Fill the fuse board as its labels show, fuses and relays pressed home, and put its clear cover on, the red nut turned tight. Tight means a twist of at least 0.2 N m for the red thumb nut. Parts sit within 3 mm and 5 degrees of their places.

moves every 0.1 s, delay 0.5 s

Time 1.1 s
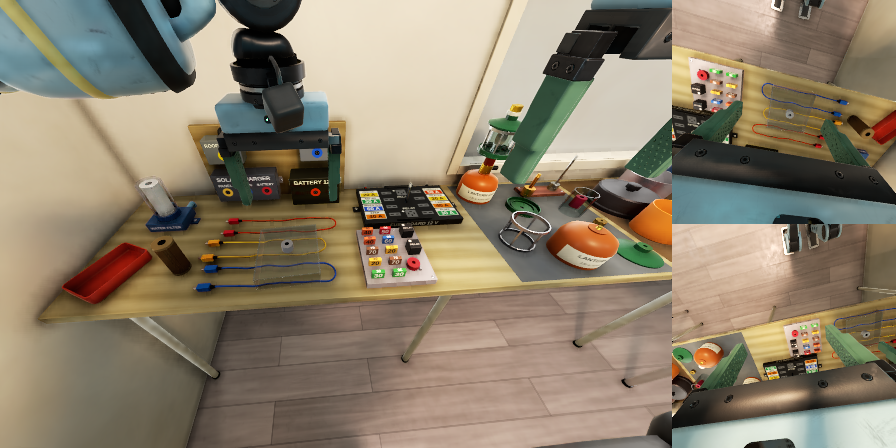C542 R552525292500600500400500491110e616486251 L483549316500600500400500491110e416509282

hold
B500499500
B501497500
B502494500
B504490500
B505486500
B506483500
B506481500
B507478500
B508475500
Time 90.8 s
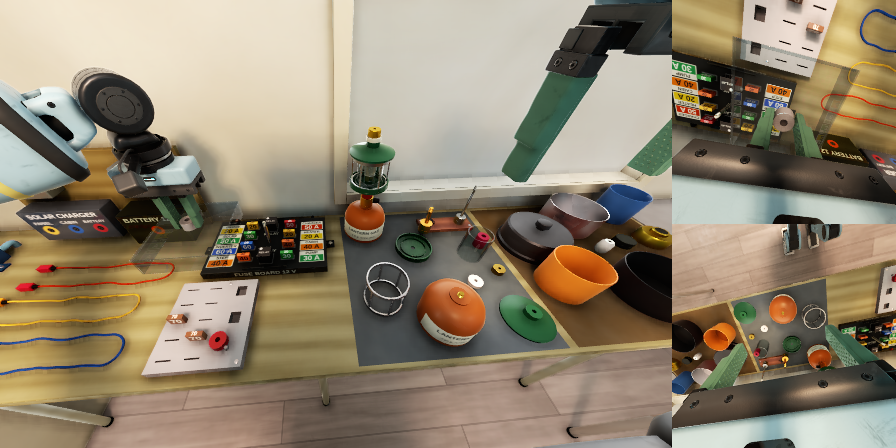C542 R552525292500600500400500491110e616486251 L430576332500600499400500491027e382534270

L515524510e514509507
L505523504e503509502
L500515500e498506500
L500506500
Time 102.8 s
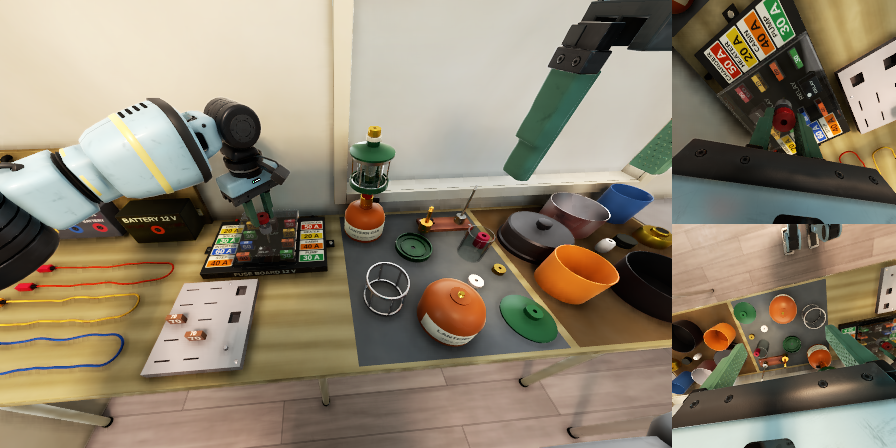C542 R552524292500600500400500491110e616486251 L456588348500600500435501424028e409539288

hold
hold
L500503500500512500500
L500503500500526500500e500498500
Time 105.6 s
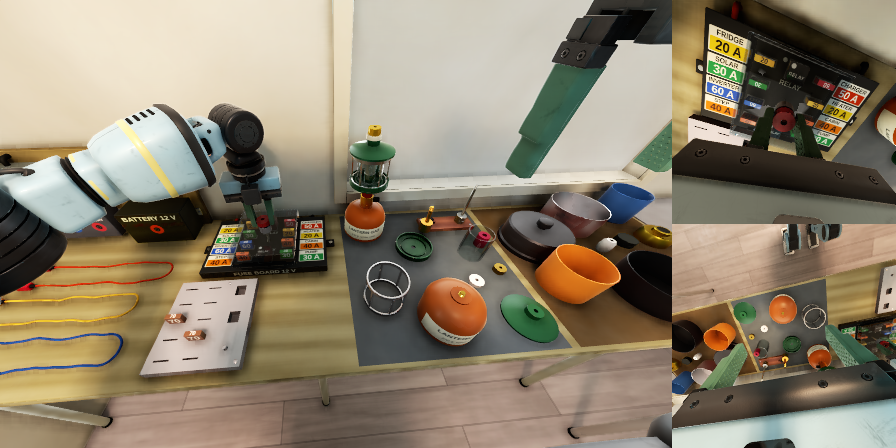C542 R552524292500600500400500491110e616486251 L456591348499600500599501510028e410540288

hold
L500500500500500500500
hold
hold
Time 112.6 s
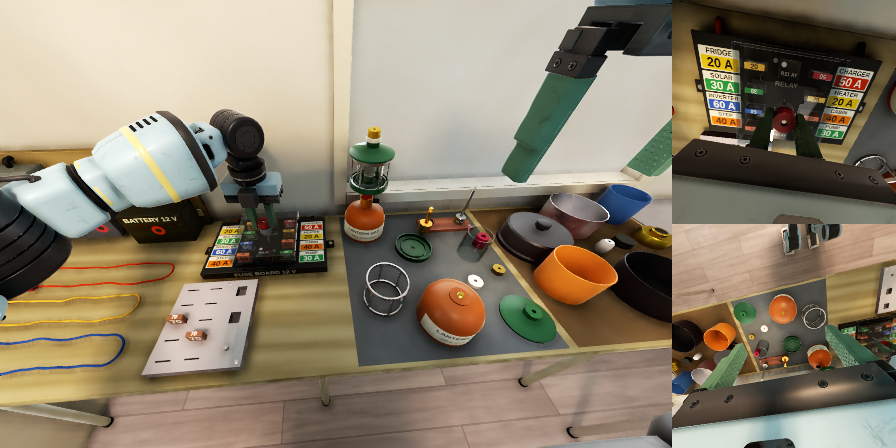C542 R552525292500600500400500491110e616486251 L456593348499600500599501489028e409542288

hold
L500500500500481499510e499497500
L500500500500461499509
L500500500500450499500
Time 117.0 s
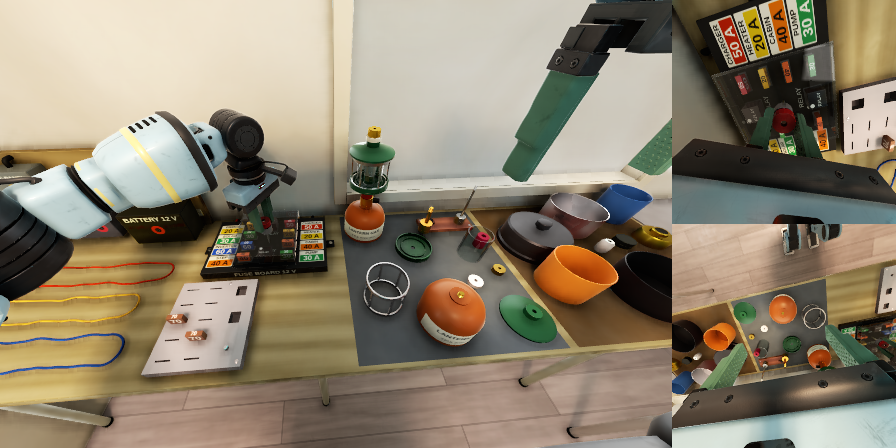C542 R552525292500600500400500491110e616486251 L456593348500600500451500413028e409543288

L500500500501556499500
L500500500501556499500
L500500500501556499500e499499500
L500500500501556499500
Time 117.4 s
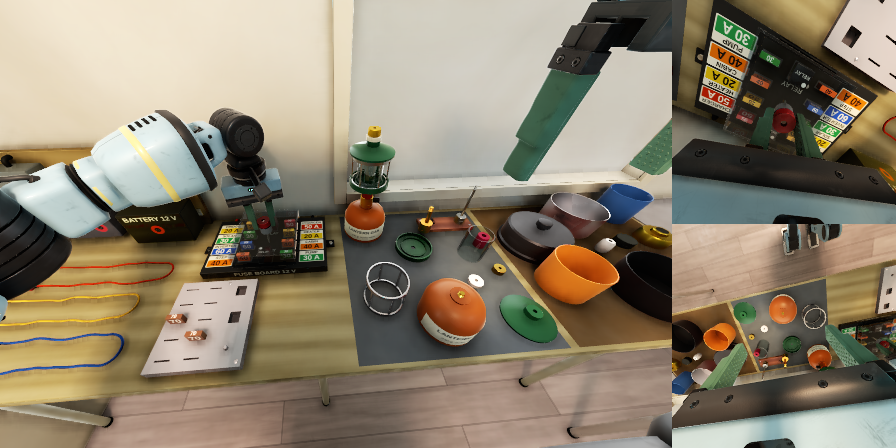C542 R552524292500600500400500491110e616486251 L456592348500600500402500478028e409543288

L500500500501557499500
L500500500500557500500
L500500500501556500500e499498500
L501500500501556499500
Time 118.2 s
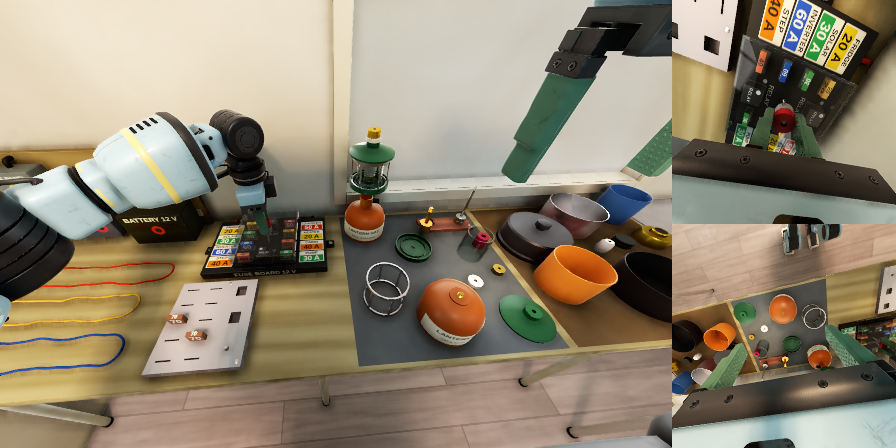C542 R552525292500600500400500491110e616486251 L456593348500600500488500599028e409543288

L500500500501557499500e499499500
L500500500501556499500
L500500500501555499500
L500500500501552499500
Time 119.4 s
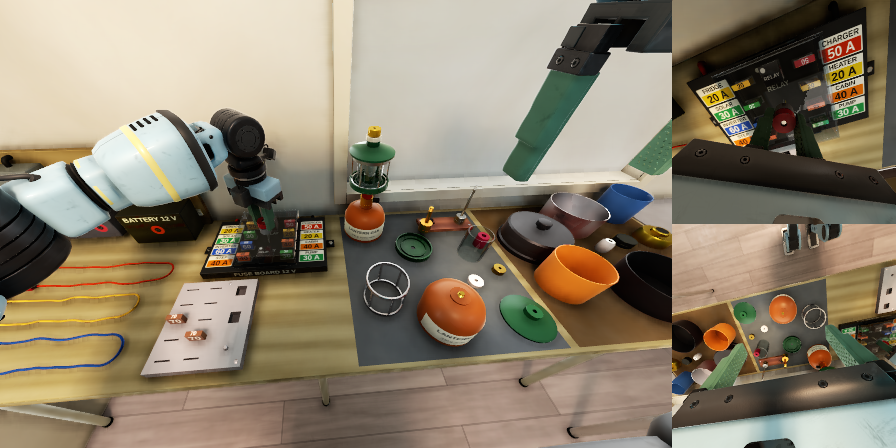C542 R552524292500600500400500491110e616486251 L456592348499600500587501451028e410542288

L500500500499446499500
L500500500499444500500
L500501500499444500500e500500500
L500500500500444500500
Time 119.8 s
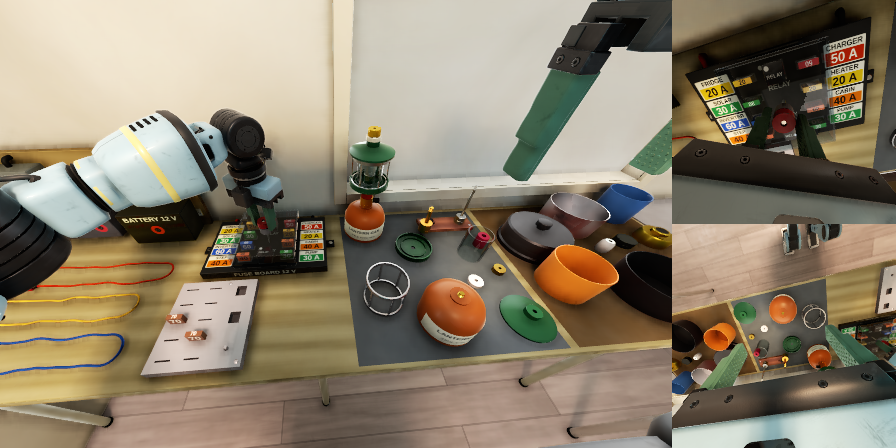C542 R552524292500600500400500491110e616486251 L456592348499600500595501468038e409542288

L500499500500443500500
L500500499499443500500e500499500
L500500500499444500500
L500500500499444500500
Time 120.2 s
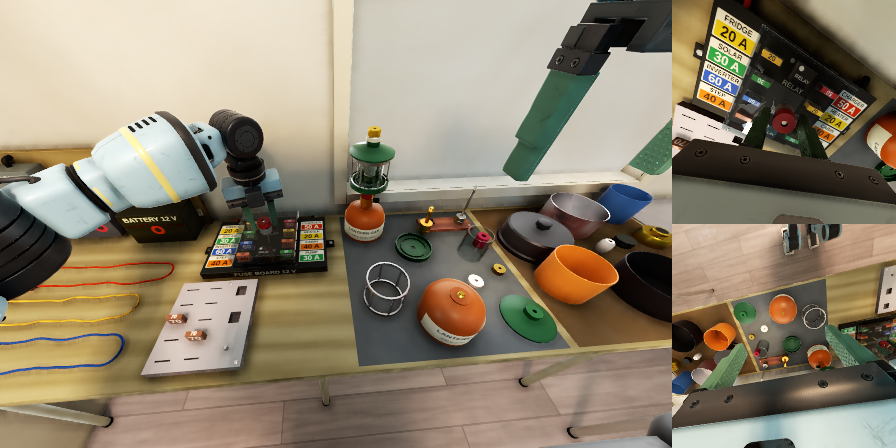C542 R552525292500600500400500491110e616486251 L456593348500600500589500546037e409543288

L501501500499444500500
L500500500500444501500e500498500
L500500500499444501500
L500499500499444500500
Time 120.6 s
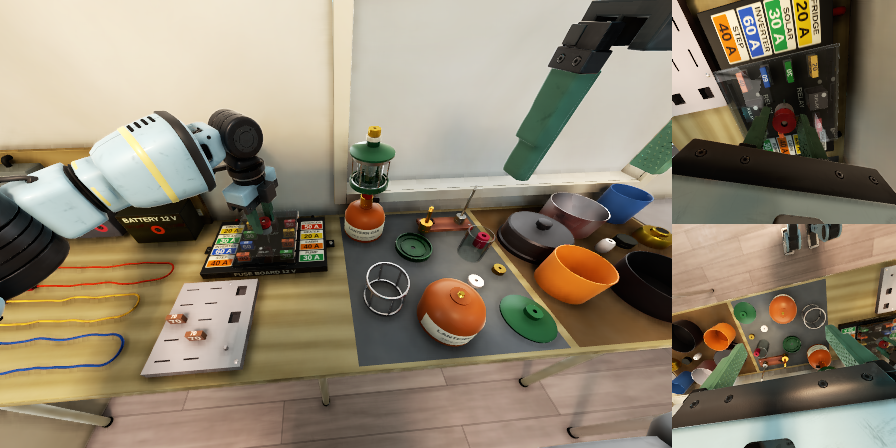C542 R552524292500600500400500491110e616486251 L456592348500600500525500597037e409543288

L500500500500444500500e500500500
L500500500500444500500
L500500500500444500500
L500501500499443500500e500499500
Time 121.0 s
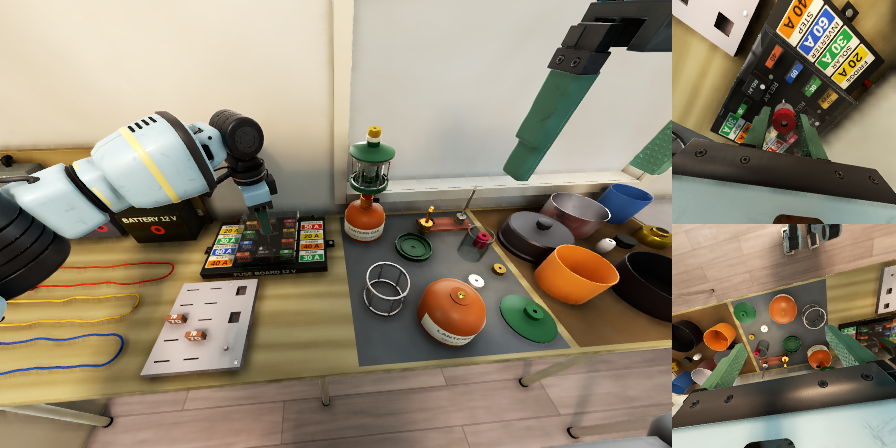C542 R552524292500600500400500491110e616486251 L456592348500600500446499584037e409543288

L500500500499443500500
L500499500500444500500
L500500500500444500500
L500500500499444500500e500499499
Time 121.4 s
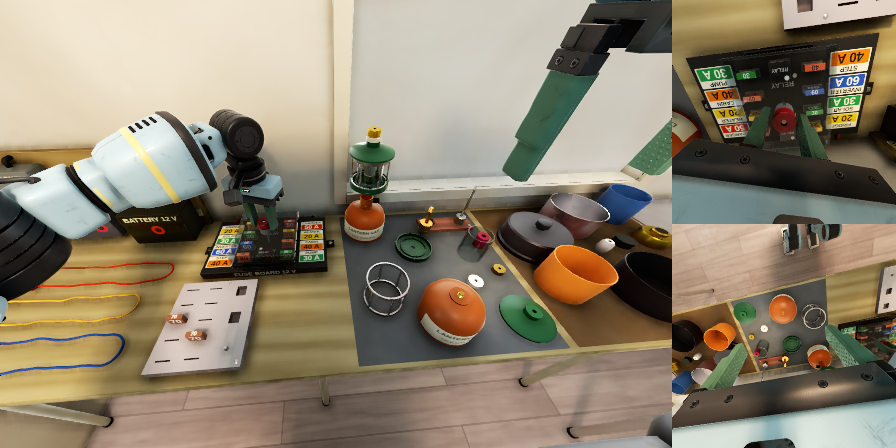C542 R552525292500600500400500491110e616486251 L456593348500600500401500516037e409543288

L500500500499444500500
L500500500500444500500
L500501500500444500500e499500500
L500500500500448500500
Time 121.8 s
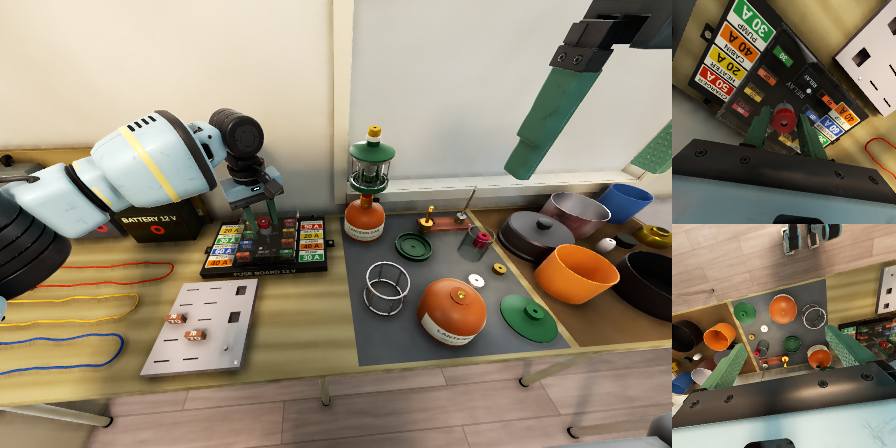C542 R552524292500600500400500491110e616486251 L456592348500600500422500437037e409543288

L500500500500455500500
L500500500500472500500
hold
L500500500
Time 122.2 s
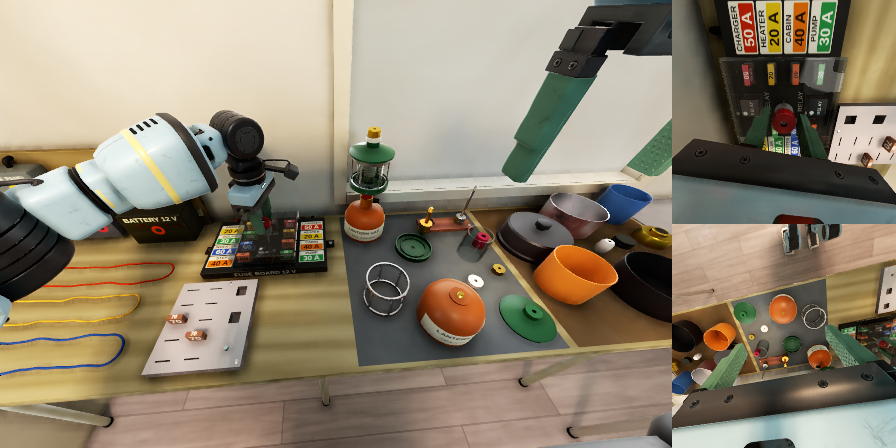C542 R552525292500600500400500491110e616486251 L456593348500600500494500400037e409544288

hold
L500500500500502500463
L500500500500512500500
L500500500500525500500
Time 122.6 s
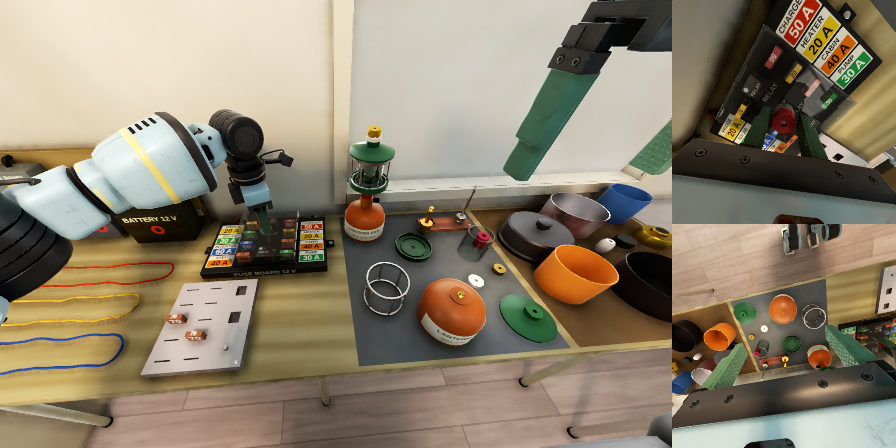C542 R552524292500600500400500491110e616486251 L456593348500600501546500411037e409543288

L500500500500539500500e500497500
L500500500500549500500
L500500500500554500500
L500500500501555500500e500499500
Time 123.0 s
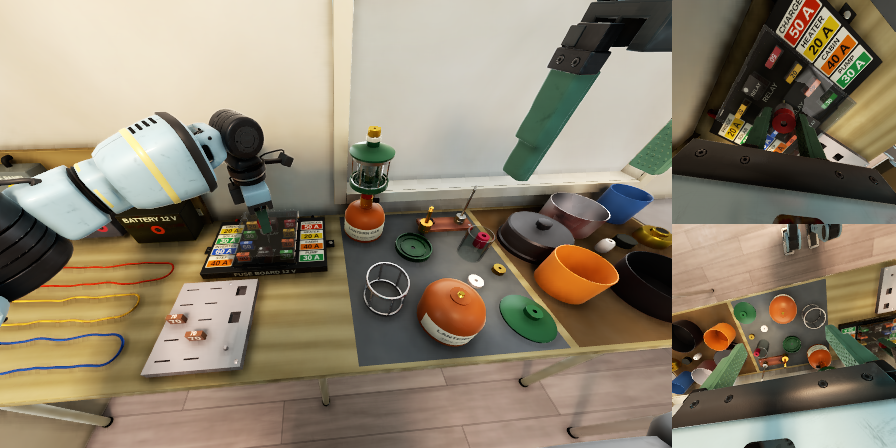C542 R552524292500600500400500491110e616486251 L456593348500600500543500410029e409543288

L500500500501554500500
L500500500501554499500
L500500500501555499500e499499500
L500500500501555499500
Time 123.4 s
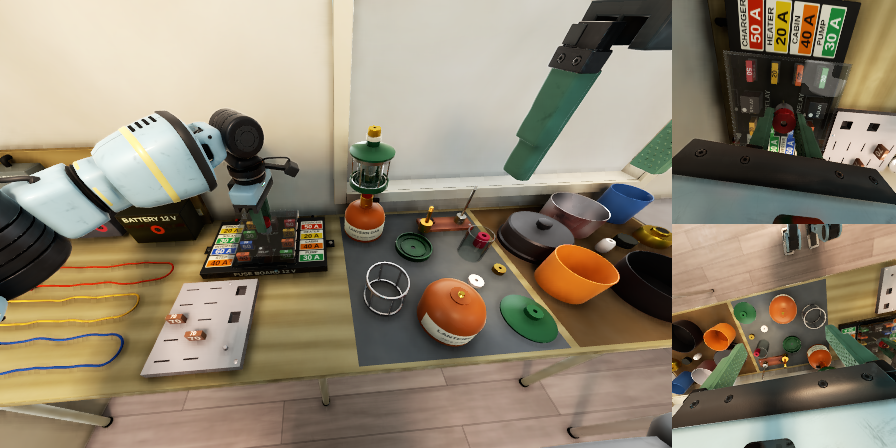C542 R552524292500600500400500491110e616486251 L456592348500600500484500401028e409543288

L500500500501554499500
L500500500501554499500
L500500500501555499500e497499499
L500500500501555499500
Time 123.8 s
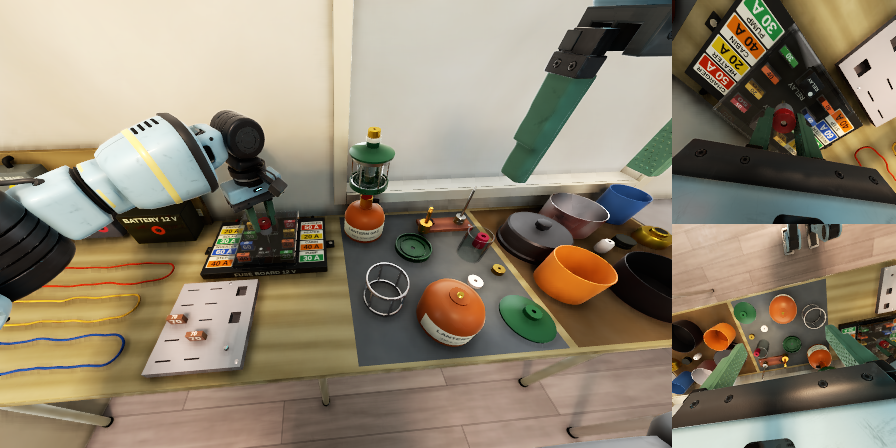C542 R552525292500600500400500491110e616486251 L456593348499600500417499444028e410544288

L500500500501554498500
L500500500500554498500e498499499
L500500500500555499500
L500500500500555499500
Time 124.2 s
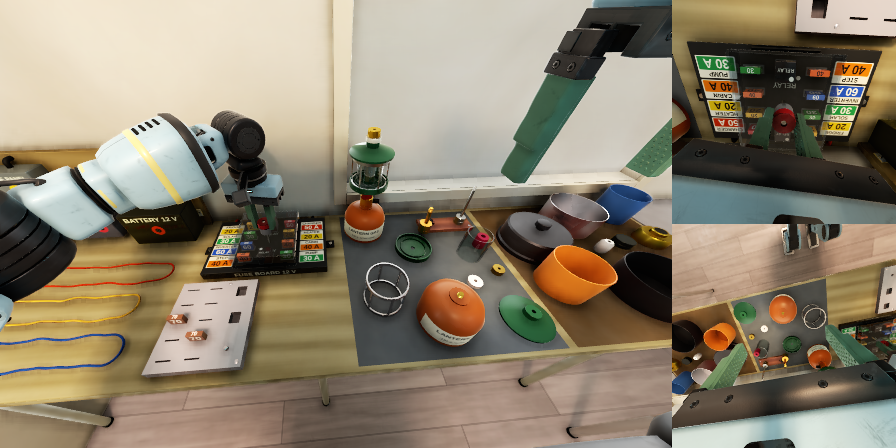C542 R552525292500600500400500491110e616486251 L456593348499600500402499521028e410544288

L500500500500554499500
L500500500500554499500e500498500
L500500500500555499500
L500500500500555499500
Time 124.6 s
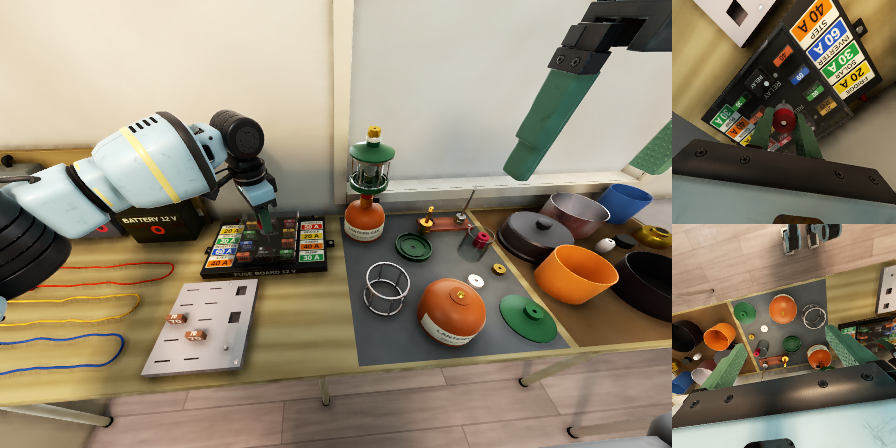C542 R552525292500600500400500491110e616486251 L456593348499600500448499585028e409543288

L500500500500554499500
L500500500500554499500e499499500
L500500500500555499500
L500500500500555499500
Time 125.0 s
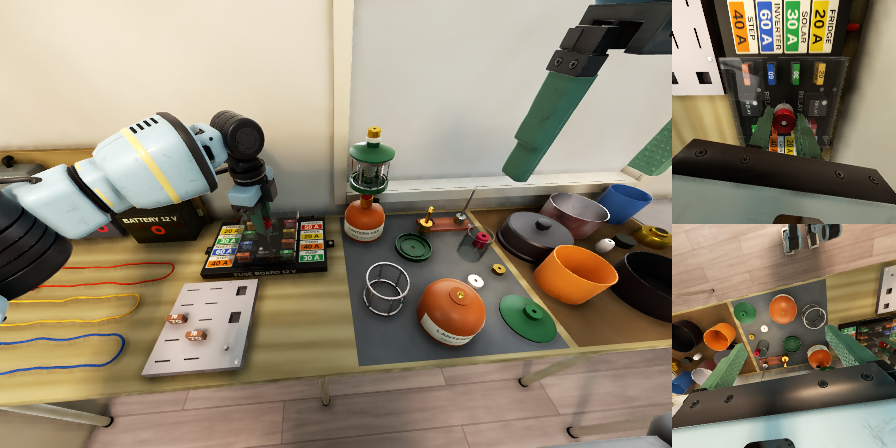C542 R552525292500600500400500491110e616486251 L456593349499600500526500597028e409543288

L500500500500554499500e499499499
L500500500500552499500
L500500500500544499500
L500500500500534499500
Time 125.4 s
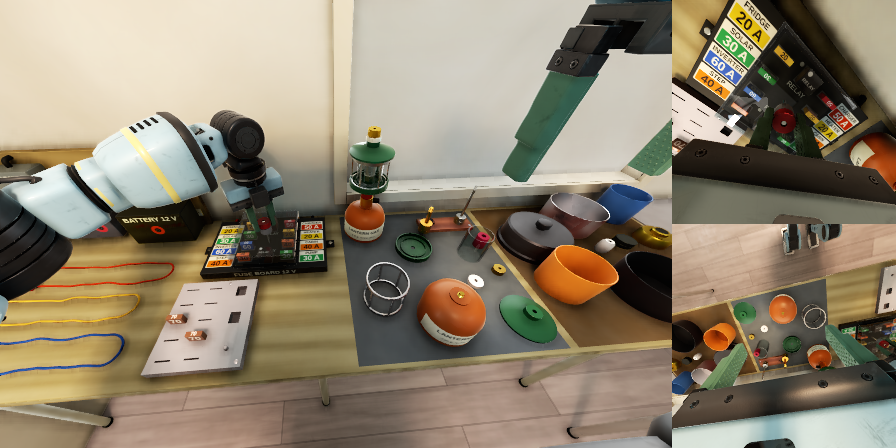C542 R552524292500600500400500491110e616486251 L456593348499600500588501548028e409542288

L500500500500519499500
hold
L500500500500501499500
hold
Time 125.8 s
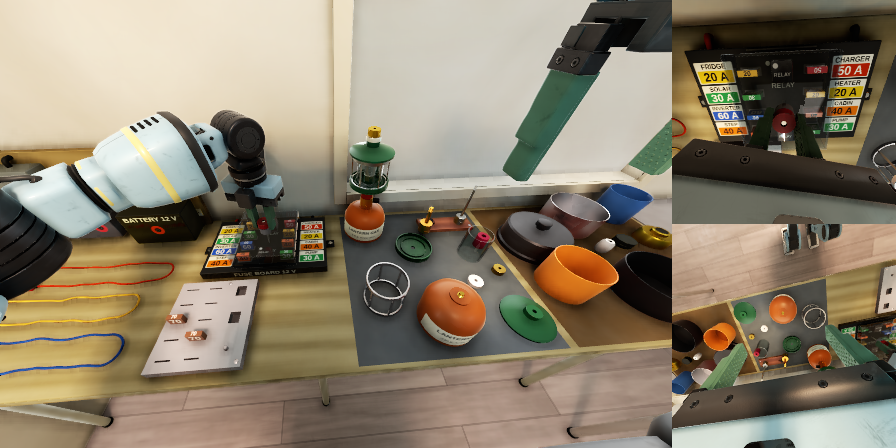C542 R552525292500600500400500491110e616486251 L456593348499600500596501472028e410542288

L500500500500498499510
L500500500500487499508
L500500500500474499500e498498499
L500500500500460499500
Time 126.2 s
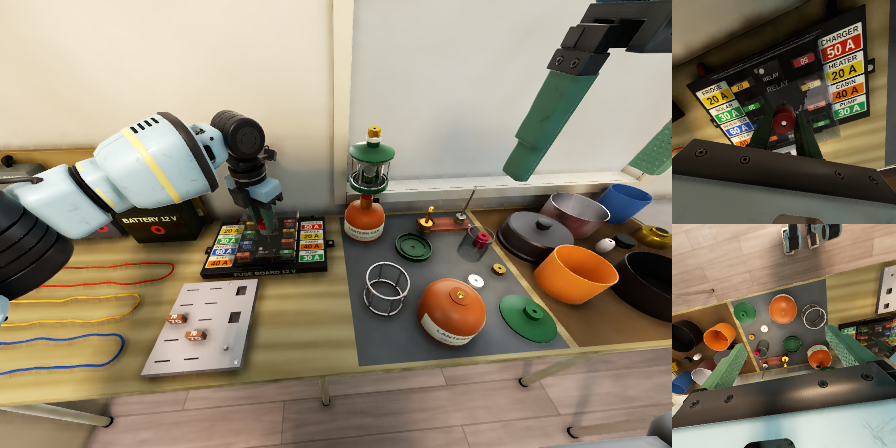C542 R552525292500600500400500491110e616486251 L456593348499600500587501450028e410543288

L500500500500449500500
L500501500499445500500e500499500
L501500500499444500500
L500499500499443500500
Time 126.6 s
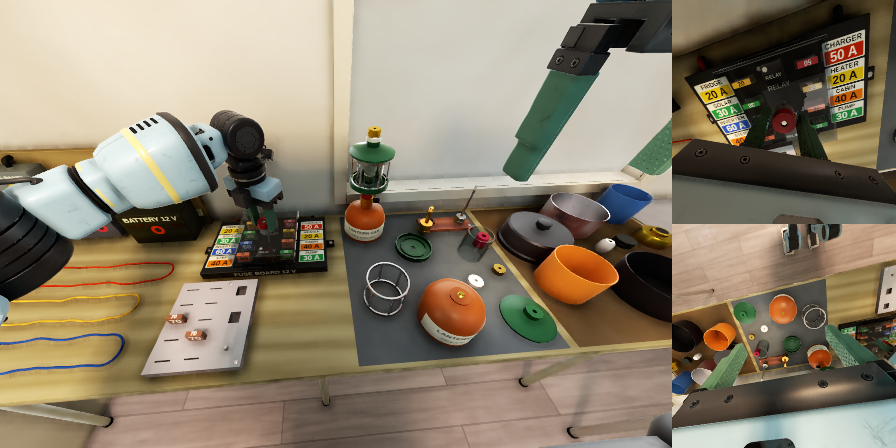C542 R552525292500600500400500491110e616486251 L456593348500600500592500462036e409543288

L500500500499444500500
L500501500500444500500e500499500
L500500500500444501500
L500499500499444500500
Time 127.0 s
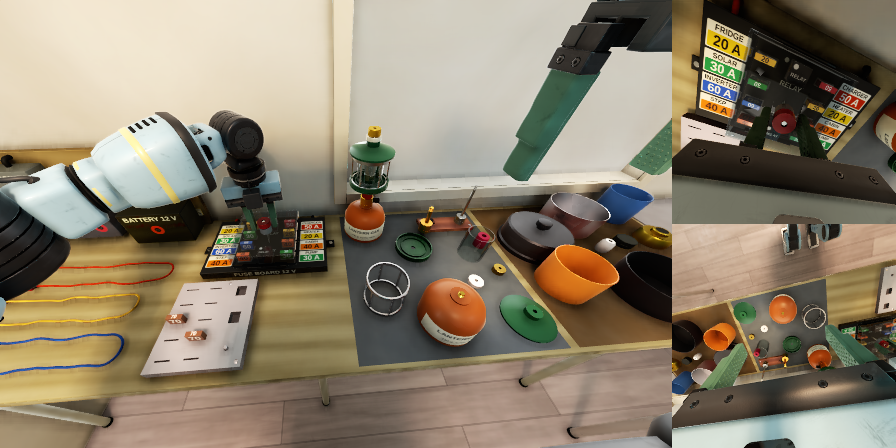C542 R552524292500600500400500491110e616486251 L456593348500600500594500534036e409542288

L500501500499444500500e500500500
L500500500499443500500
L500500500500443500500
L500500500500444500500e500499500
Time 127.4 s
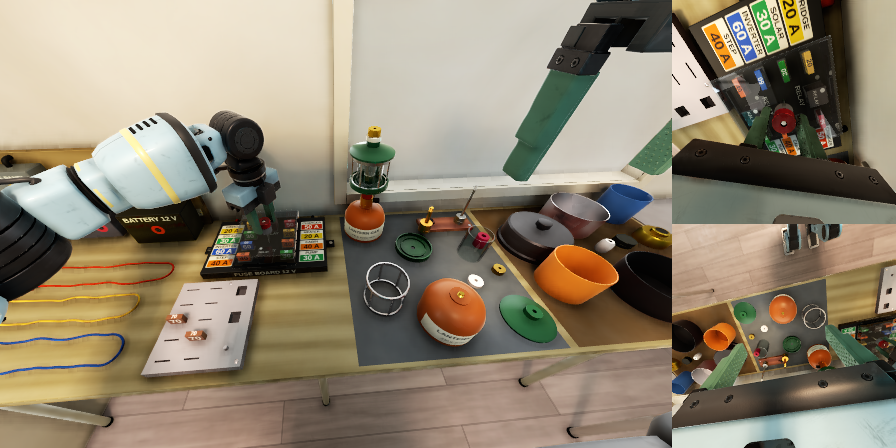C542 R552525292500600500400500491110e616486251 L456593349500600501537499593036e409543288

L500500500499444500500
L500499500499444500500
L500501500499444500500e500500500
L500500500500444500500
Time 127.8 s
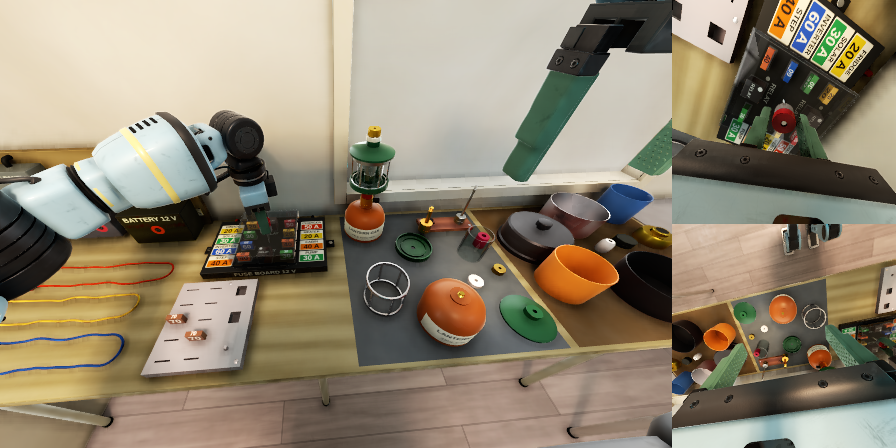C542 R552525292500600500400500491110e616486251 L456593348500600500456500590036e409543288

L500500500500444500500
L500500500499444500500e500500500
L500500500499444500500
L500500500500443500500
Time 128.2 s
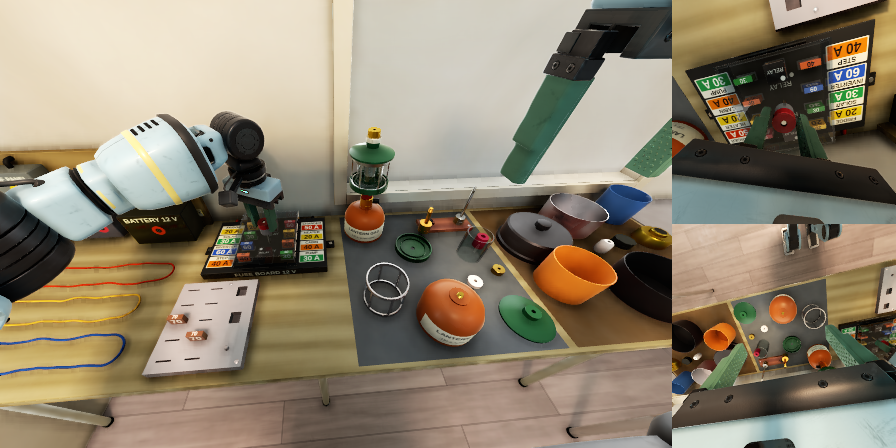C542 R552525292500600500400500491110e616486251 L456594349500600500404500528036e409544288

L500499500500443500500e500499500
L500500500499444500500
L500500500499446500500
L500501499500454500500
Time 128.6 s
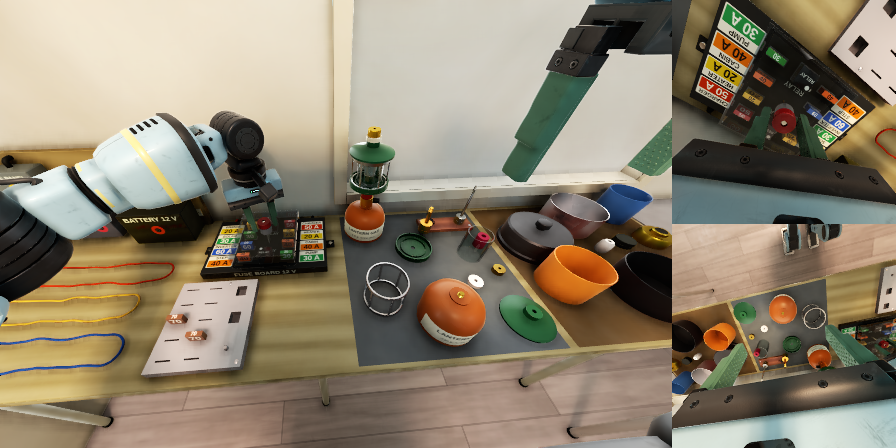C542 R552525292500600500400500491110e616486251 L456593348500600500415500447036e409543288

L500500500500466500500e499498500
L500500500500481500500
hold
hold
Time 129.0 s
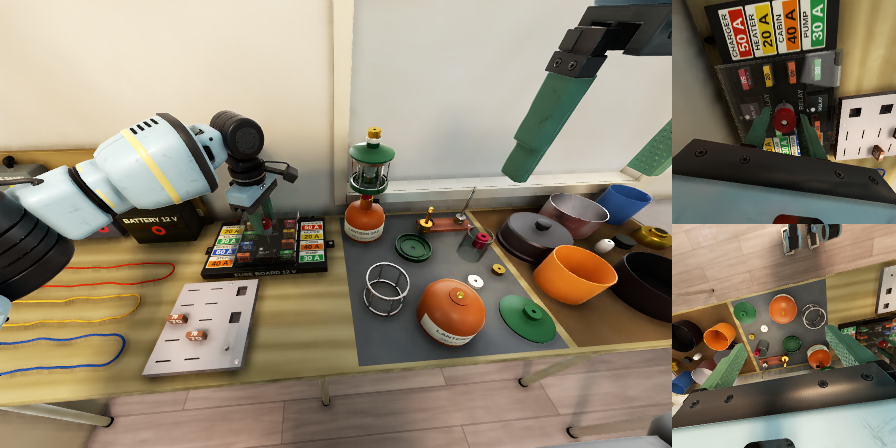C542 R552525292500600500400500491110e616486251 L456593349500600500482500402036e409543288

hold
L500500500500522500463
L500500500500545500500
L500500500500553500500e501499500
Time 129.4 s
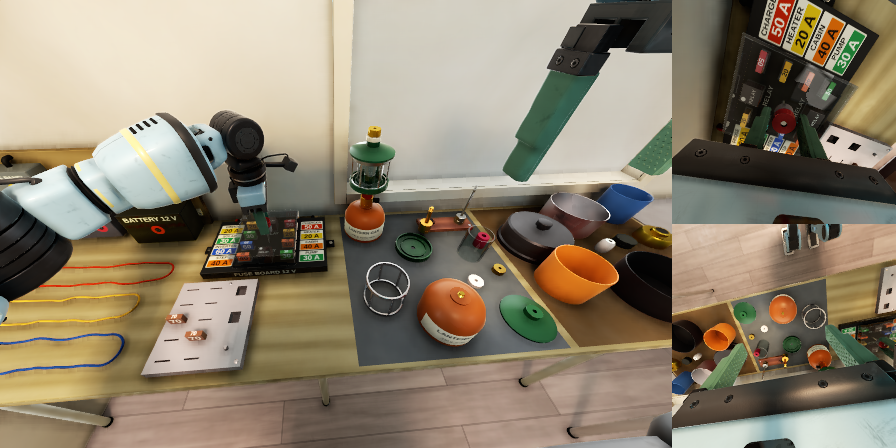C542 R552525292500600500400500491110e616486251 L456593348500600500524500403036e409543288

L500500500500554500500
L500500500501554500500
L500500500501554500500e499499500
L500500500501554500500
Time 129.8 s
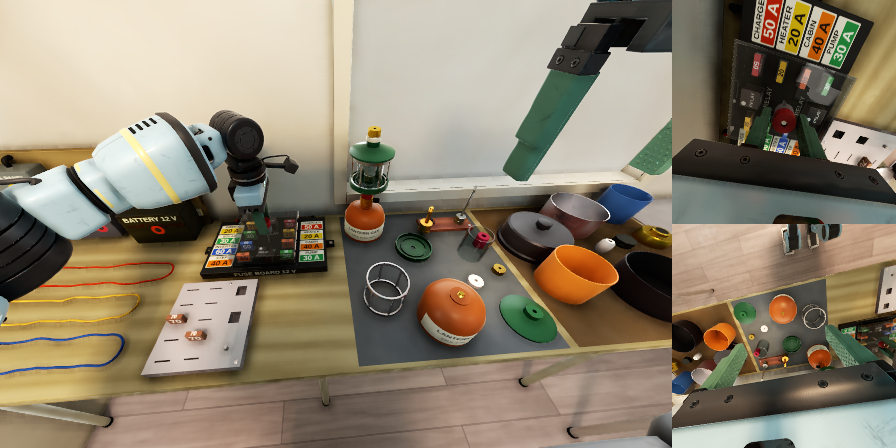C542 R552525292500600500400500491110e616486251 L456593348500600500502500400029e409543288

L500500500501554499500
L500500500501554499500e499499500
L500501500501554499500
L500501500501554499500
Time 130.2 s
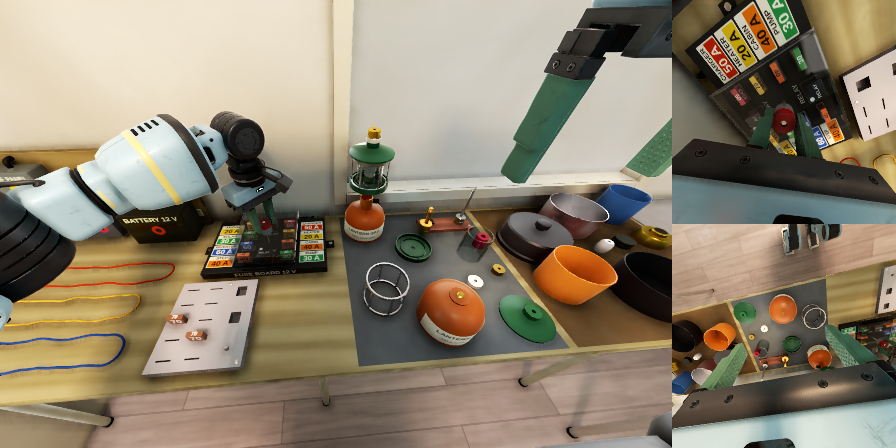C542 R552525292500600500400500491110e616486251 L456593348500600500430500429028e409544288

L500501500501554499500e498500500
L500501500501554499500
L500501500500554499500
L500501500500554499500e499499499
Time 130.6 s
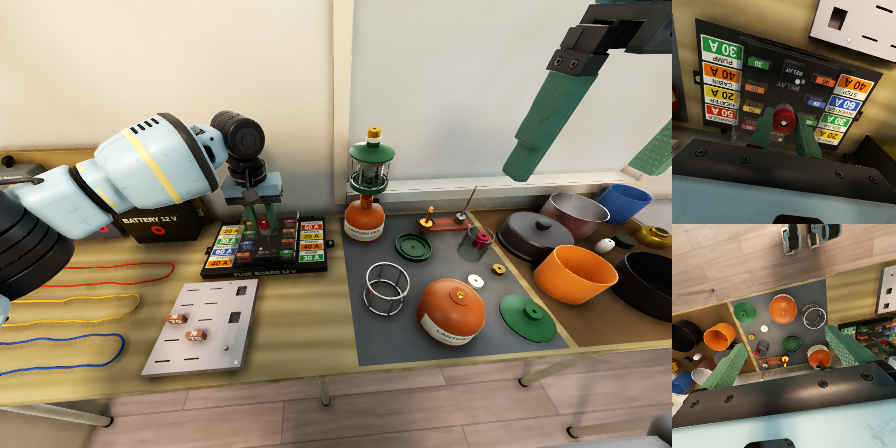C542 R552525292500600500400500491110e616486251 L456593348499600500400499501028e410543288

L500501500500552499500
L500501500500541499500
L500500500500530499500
L500500500500525499500
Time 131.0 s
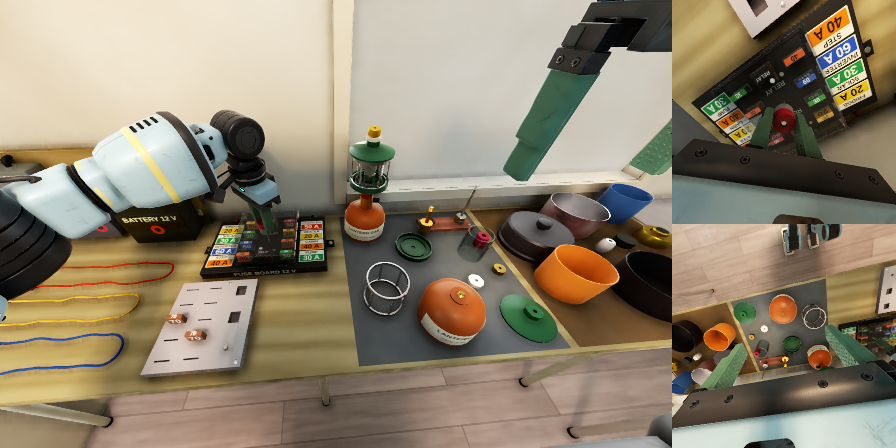C542 R552524292500600500400500491110e616486251 L456593348499600500431499572028e409543288

L500500500500523499500
L500500500500523499500
L500500500500523499500e499498500
L500500500500523499500
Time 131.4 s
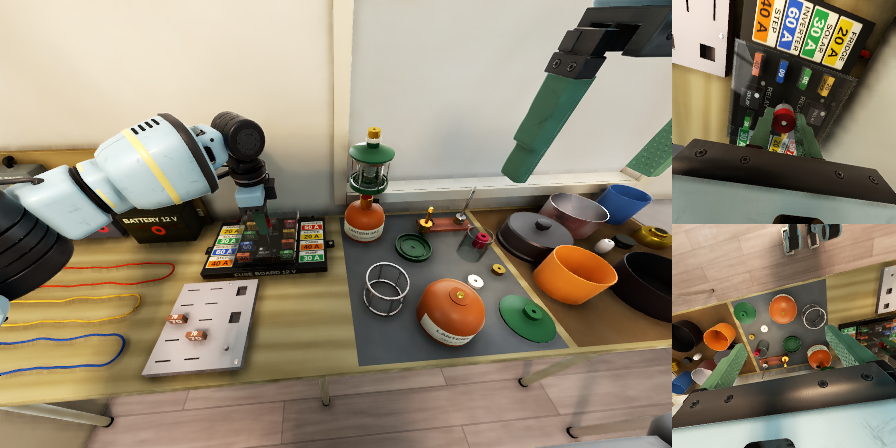C542 R552525292500600500400500491110e616486251 L456594349499600500492500600028e409543288

L500500500500523499500
L500500500500523499500
L500500500500523499500
L500500500500523499500
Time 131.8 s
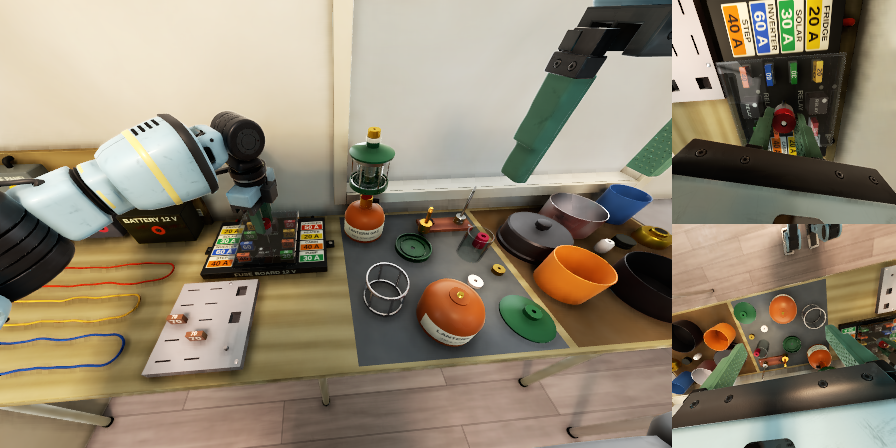C542 R552525292500600500400500491110e616486251 L456593349499600500527500596028e409544288

L500500500500524499500
L500500500500524499500e499497500
L500500500500523499500
L500500500500493500500
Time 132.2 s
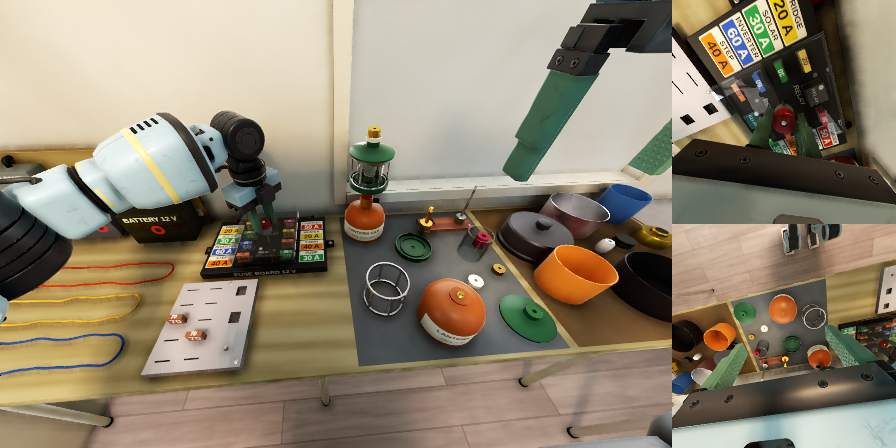C542 R552525292500600500400500491110e616486251 L456593348499600500558500582028e409543288

hold
hold
hold
hold
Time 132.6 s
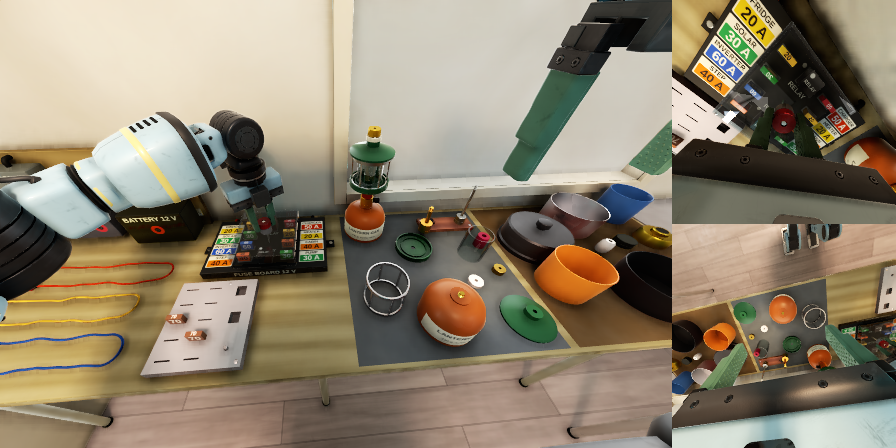C542 R552524292500600500400500491110e616486251 L456593348500600500581500559029e409542288

L500500500500499500521
hold
hold
hold
L500497500
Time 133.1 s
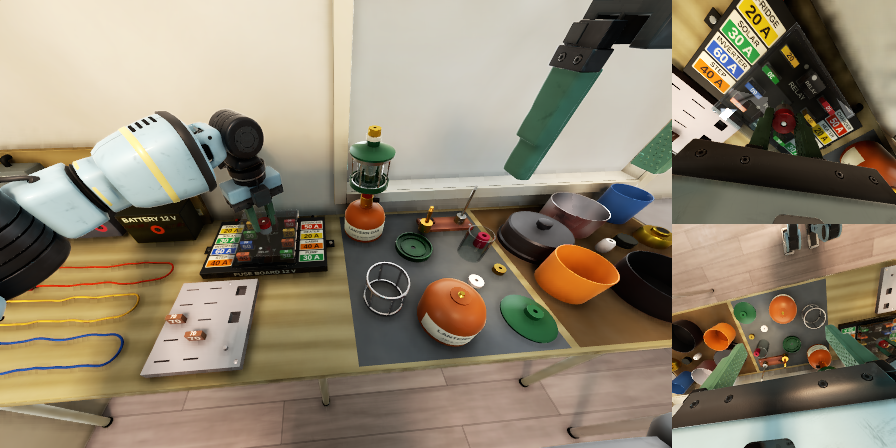C542 R552524292500600500400500491110e616486251 L456593348500600500575500566028e409542288

L500490500
L500480498
L501470493
L502466483
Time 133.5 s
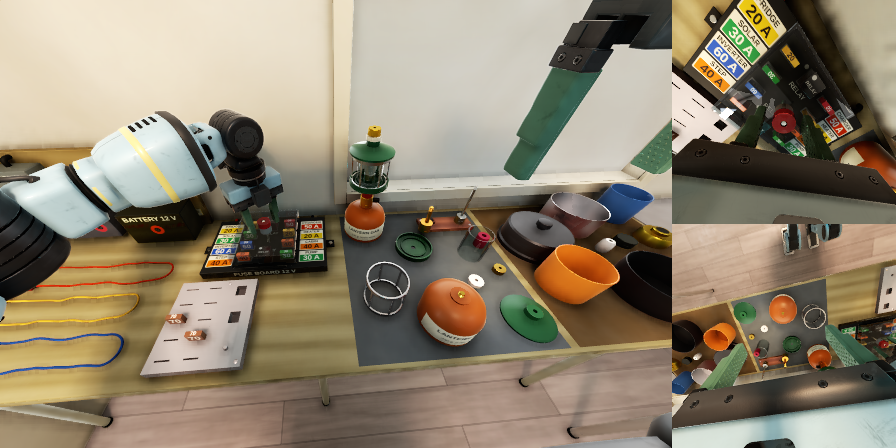C542 R552524292500600500400500491110e616486251 L456593348500600500575500566049e409542288

L503469467500500501500
L503475456
L504479451
L504481452e478491487
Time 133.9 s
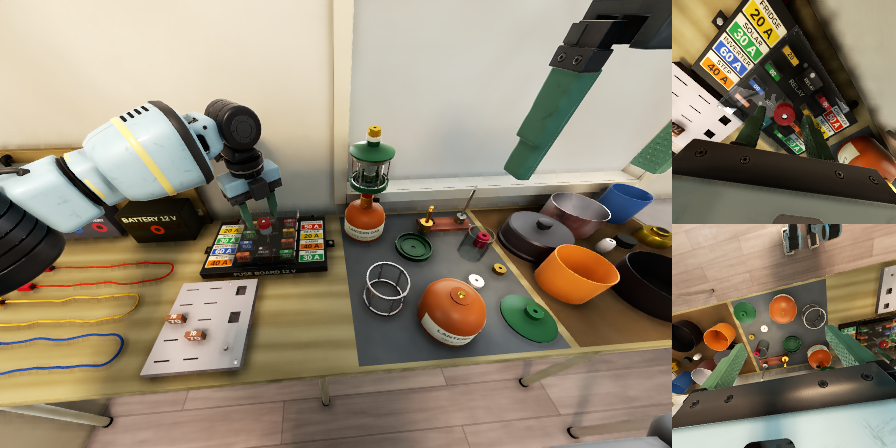C542 R552524292500600500400500491110e616486251 L456587348500600500575500566049e409541288

L504483456e482484488
L503487464e487482489
Re501498500 L503491474e492487492
L502495484
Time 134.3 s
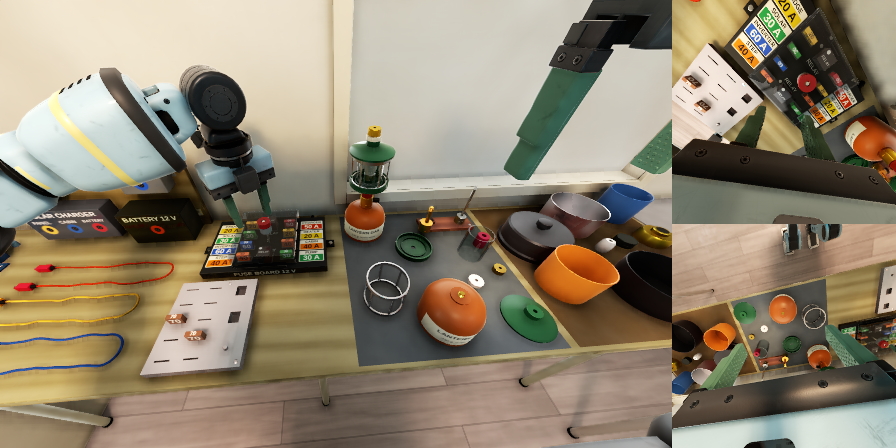C542 R552524292500600500400500491110e616486251 L458574333500600501575500566049e402535285

hold
hold
hold
hold
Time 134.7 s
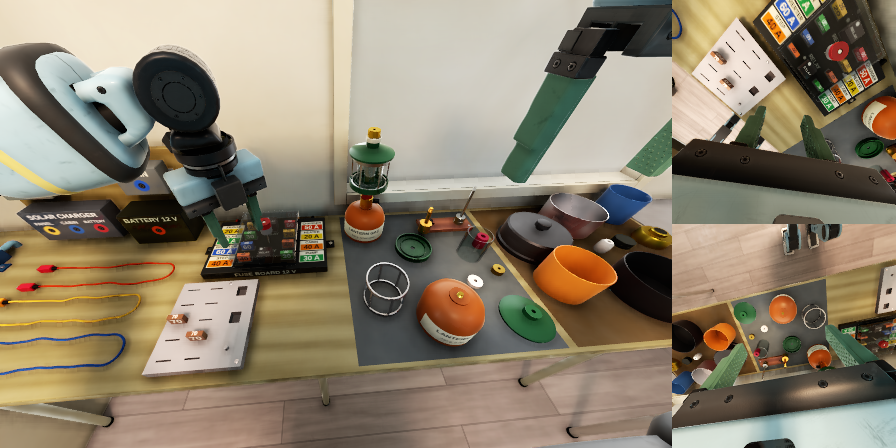C542 R552525292500600500400500491110e616486251 L459569316500600501575500566049e395531280

hold
hold
hold
hold
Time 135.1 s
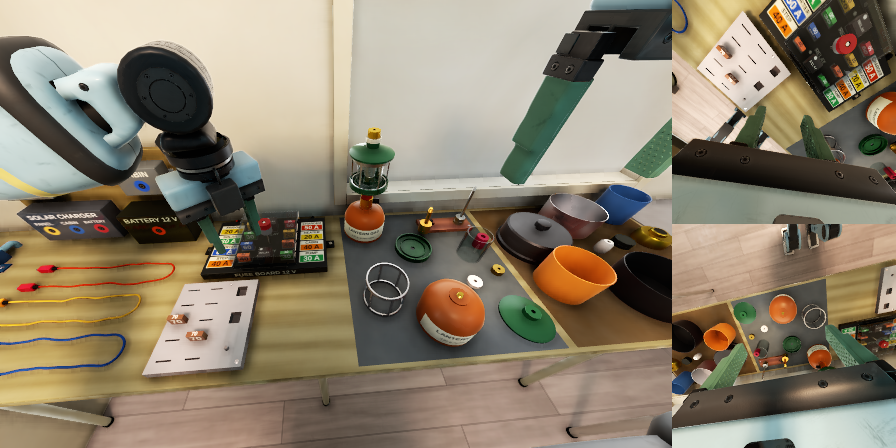C542 R552525292500600500400500491110e616486251 L460568313500600500575500566049e393529279

hold
hold
hold
hold
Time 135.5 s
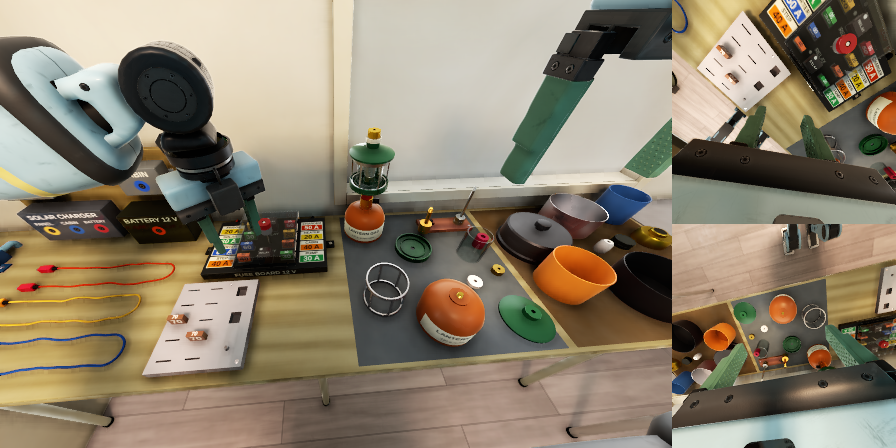C542 R552525292500600500400500491110e616486251 L460568313500600500575500566049e394529279

hold
hold
hold
hold
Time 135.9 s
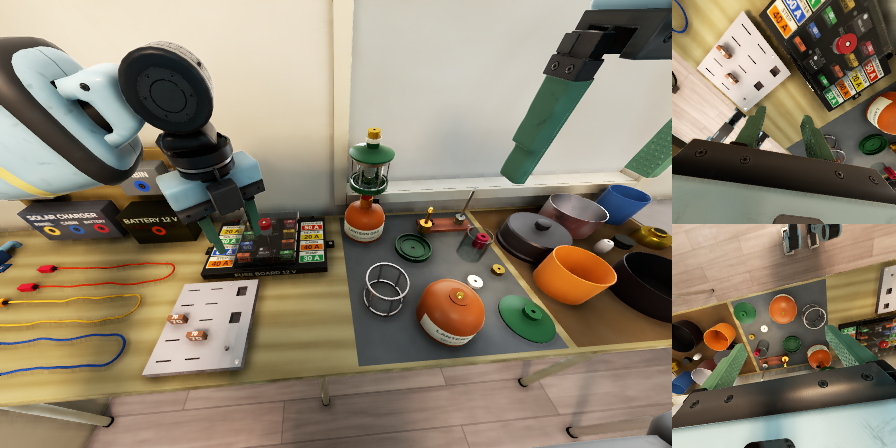C542 R552525292500600500400500491110e616486251 L460568313500600500575500566049e394529279

done
